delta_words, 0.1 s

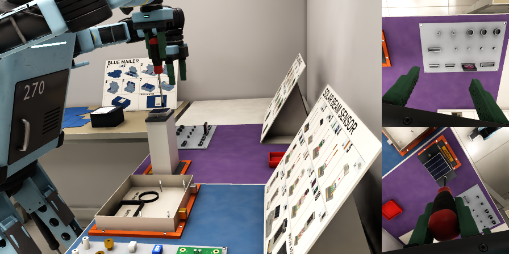R -104 79 1060, 1 100 3, -84 0 54, 29. L -63 189 1292, 1 100 1, 43 -1 90, 75. Base. Camera 428, -2 28 96, 100 9 0

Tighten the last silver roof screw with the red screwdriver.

R down 7 cw 2 close 28 L right 0 tipaway 0
